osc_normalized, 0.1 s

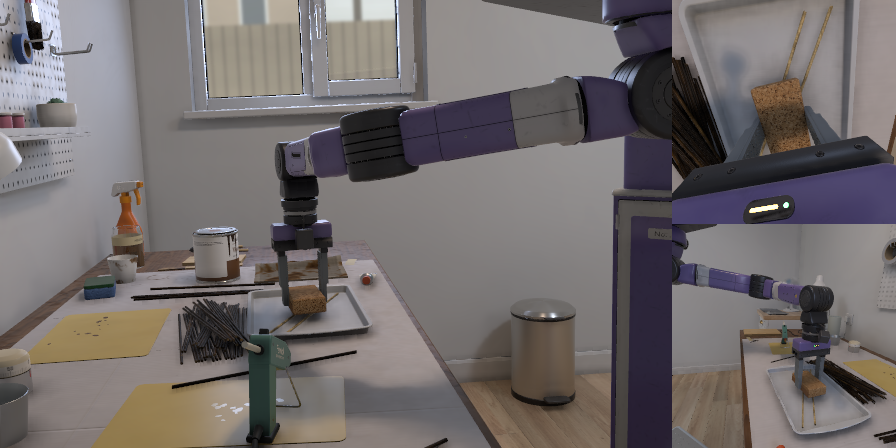R 378 -621 36, 0 0 -100, -80 60 0, 61. Camera 1323 299 369, -74 -65 -15, -66 75 -4

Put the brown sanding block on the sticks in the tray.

[-0.001, 0.002, -0.017, 0.000, 0.000, 0.000, 0.07]
